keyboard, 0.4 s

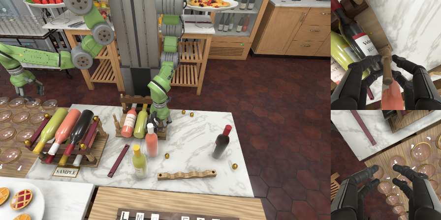R -697 602 673, 0 100 0, -48 0 -88, 31, tips 18 -23 146, 18 24 146, -18 23 147, -18 -23 146. L -24 682 538, 0 100 0, 83 0 -56, 20, tips 18 19 147, 18 -16 147, -18 -9 145, -18 9 145. Base. Camera 809, 0 73 69, 100 0 0

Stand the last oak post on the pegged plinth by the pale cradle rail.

R> x1 L> f9 s1 x14 thumb 0 2 1 index 0 -2 1 middle 0 -2 1 ring 0 2 1
